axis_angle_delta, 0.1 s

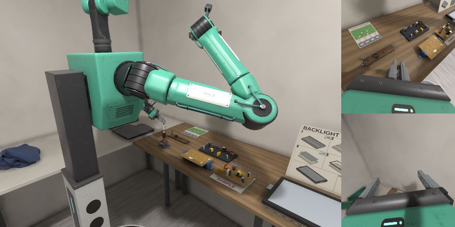R 476 -219 745, 83 55 -7, 55 -84 0, 110. L 531 180 193, 52 -50 -70, -70 -71 -1, 8. Base. Camera -336 -841 690, 64 70 -31, 73 -68 -3

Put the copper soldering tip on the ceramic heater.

right position: 0.0 0.0 0.0
left position: 0.0 0.1 -0.7; gripper: 0.0
base: 0.0 0.0 0.0
